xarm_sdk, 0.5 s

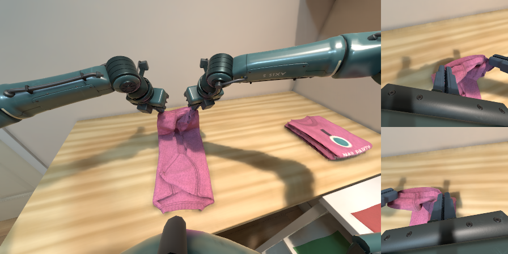R 566 -67 940, 59 20 -78, 33 -94 1, 3. L 559 63 939, 58 -23 -78, -36 -93 1, 3. Base. Camera 115 -8 1204, 78 -7 -63, -9 -100 0
right.set_servo_cartesian([566.3, -66.9, 939.9, 179.3, -38.8, 19.8])
right.set_gripper_position(20)
left.set_servo_cartesian([559.1, 62.6, 939.1, 179.0, -38.7, -20.2])
left.set_gripper_position(26)
base.move(0.0, 0.0, 0.0)

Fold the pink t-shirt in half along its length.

right.set_servo_cartesian([565.7, -66.9, 940.5, 179.3, -38.9, 19.8])
right.set_gripper_position(44)
left.set_servo_cartesian([558.4, 61.9, 939.6, 179.1, -39.0, -20.3])
left.set_gripper_position(1)
base.move(-68.3, 0.0, 0.0)
